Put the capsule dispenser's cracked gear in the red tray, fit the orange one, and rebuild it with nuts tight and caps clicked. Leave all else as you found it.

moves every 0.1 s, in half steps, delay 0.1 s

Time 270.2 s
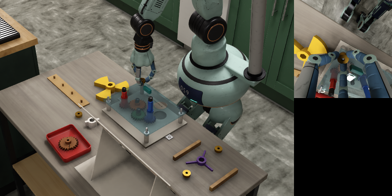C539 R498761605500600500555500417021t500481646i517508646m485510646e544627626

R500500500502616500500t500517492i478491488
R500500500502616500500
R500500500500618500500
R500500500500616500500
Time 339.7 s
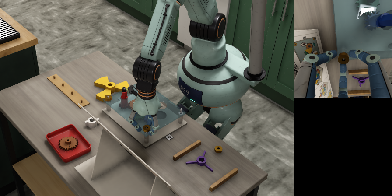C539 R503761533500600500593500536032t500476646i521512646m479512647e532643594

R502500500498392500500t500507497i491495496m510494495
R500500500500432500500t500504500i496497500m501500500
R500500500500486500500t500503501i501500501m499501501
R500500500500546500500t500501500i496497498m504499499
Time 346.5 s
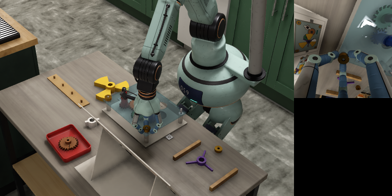C539 R503761533500600500571500571024t500481647i518511647m482509648e532643594

R500500500500486500500t500506497i491494496m508496496
R500500500500546500500t500513493i484490491m516493490
R500502500500594500500i483490491m517492490
R500500500500614502500t500513494i482491491m517491490
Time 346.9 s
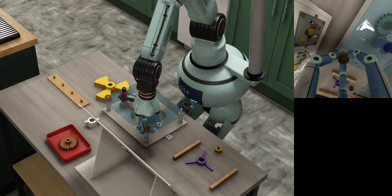C539 R503761533500600500581500559021t500483646i518509647m484510647e532643594

R500498500500618502500t500514493i480491489m518489489
R502498500500616500500t500515492i477490487m520488487
R500498500502616500500t500516492i476490487m521487487
R500498500502618500500
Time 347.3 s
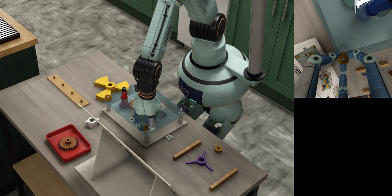C539 R503761534500600500597500474021t500483646i518508646m484509646e532643594

R502498498500618500500
R500498498500616502500
R500498498500618502500
R500498498500618500500
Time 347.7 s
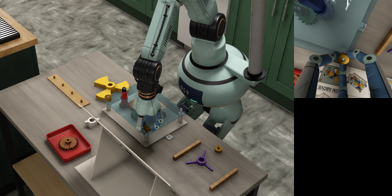C539 R503761534500600500530500405020t500483646i517508646m484509646e532643594

R500498498500618500500t500517491i477492487m521488487
R498498496502618500500
R498498496500616500500
R498498498500616502500
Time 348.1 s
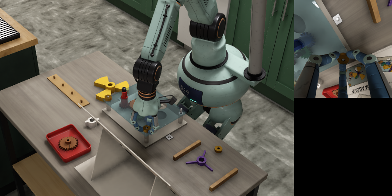C539 R503761534501600501454501411020t500483646i517508646m483508646e532643594

R498498498500616502500
R498498498500616500500
R498498498500616500500
R496498498502616502500
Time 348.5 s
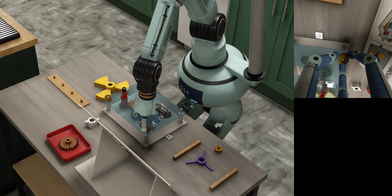C539 R503761534501600500402501479020t500483646i516509646m483508646e532643594

R498498500502618502500
R498498500500616502500i479492489
R498498500500618500500
R498498500500616500500
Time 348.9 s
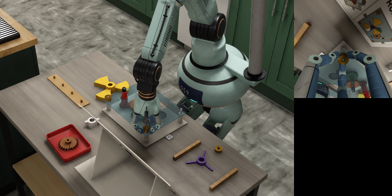C539 R503761533500600500422500563020t500483646i516509646m483508646e532643594

R498498502502618502500
R498498502502616502500
R500498500500610500500
R500498502500568500500
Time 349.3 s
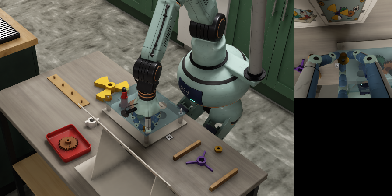C539 R503761533500600500499500600020t500483646i516509646m483508647e532643594

R500498502500524500500
hold
Rt500514493i482492491m520491489
Rt500509496i489496495m513494494
Rt500503499i496498499m505498499
Rt500499500i501500500m499500500
Rt500497500i502501500m498501500
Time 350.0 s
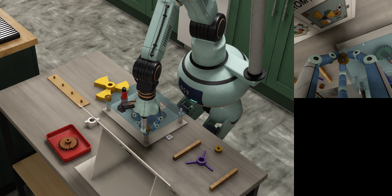C539 R503761533500600499519501598022t500482646i517510647m482509647e532643594

R500500500t500496499i504503499m496502499
Rt500495499i504503499m497503499
Rt500496500i503502500
hold
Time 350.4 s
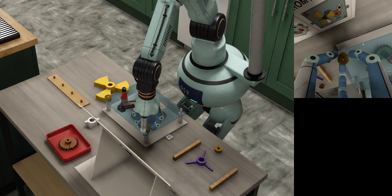C539 R503761533500600499519501598031t500477646i521512646m478511646e532643594

R500500500500492500500
R500500500500452500500m500501500
R500500500500406500500
R500500500500386500500
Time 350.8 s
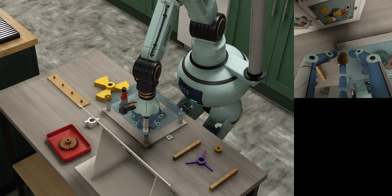C539 R503761533500600500483500598034t500476646i521513646m478512646e532643594

R500500500498384500500
R500500500498382498500
R500500500500382498500
R500500500500384500500
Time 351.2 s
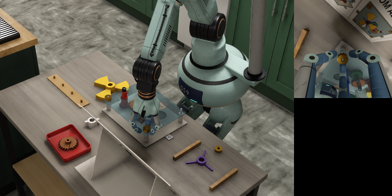C539 R503761533501600500419501558034t500476646i521513646m478513646e532643594

R500500500498382500500
R500500500498382498500
R500500500500384498500
R500500500500382500500
